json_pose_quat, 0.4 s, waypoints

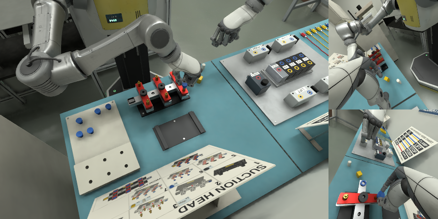R 520 158 121, -2 -5 -100, 34 94 -5, 7, tips 16 34 134, 17 67 135, 7 49 68, -11 46 61. L 393 354 152, 0 0 -100, -18 98 0, 28, tips 15 -20 122, 16 -82 123, 7 -47 80, -11 -43 71. Base. Camera 911 -21 642, -50 13 -86, 25 97 0
{"right": {"position": [0.520, 0.158, 0.121], "rotation": [0.005, -0.172, -0.985, 0.026], "gripper": 0.007, "thumb": [0.016, 0.034, 0.134], "index": [0.017, 0.067, 0.135], "middle": [0.007, 0.049, 0.068], "ring": [-0.011, 0.046, 0.061]}, "left": {"position": [0.393, 0.354, 0.152], "rotation": [0.001, -0.092, 0.996, 0.001], "gripper": 0.028, "thumb": [0.015, -0.020, 0.122], "index": [0.016, -0.082, 0.123], "middle": [0.007, -0.047, 0.080], "ring": [-0.011, -0.043, 0.071]}, "base": [0.000, 0.000, 0.000]}

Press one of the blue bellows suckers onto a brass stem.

{"right": {"position": [0.519, 0.158, 0.118], "gripper": 0.000, "thumb": [0.016, 0.053, 0.127], "index": [0.019, 0.049, 0.129]}, "left": {"thumb": [0.014, -0.019, 0.122], "index": [0.016, -0.081, 0.123]}}
